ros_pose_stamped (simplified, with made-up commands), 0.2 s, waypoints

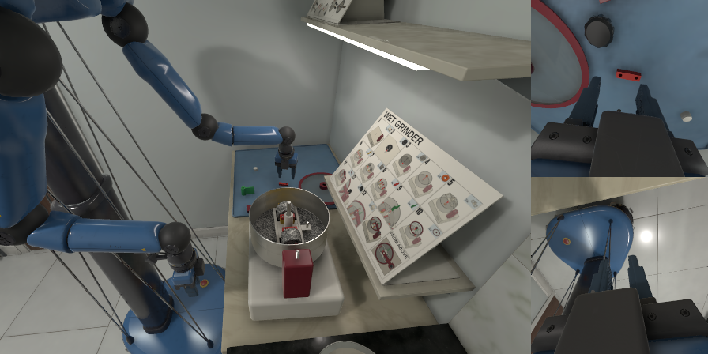R 204 -216 74, 0 0 -100, 0 -100 0, 26. L 559 295 82, 5 15 -99, -94 34 0, 51. Base. Camera 409 -620 758, 4 80 -59, 100 -8 -4
right_pose: {position: {x: 0.2042, y: -0.2163, z: 0.0745}, orientation: {x: 1.000, y: -0.001, z: -0.002, w: 0.000}}
right_gripper: {position: 0.0256}
left_pose: {position: {x: 0.5594, y: 0.2946, z: 0.0818}, orientation: {x: -0.574, y: 0.815, z: 0.046, w: 0.062}}
left_gripper: {position: 0.0513}
base: {forward: 0.0000, left: 0.0000, turn_left: 0.000}

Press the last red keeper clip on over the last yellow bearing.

right_pose: {position: {x: 0.2043, y: -0.2163, z: 0.0744}, orientation: {x: 1.000, y: -0.001, z: -0.003, w: 0.001}}
left_pose: {position: {x: 0.5495, y: 0.3181, z: 0.0635}, orientation: {x: -0.570, y: 0.818, z: 0.049, w: 0.069}}
base: {forward: 0.0000, left: 0.0001, turn_left: 0.000}
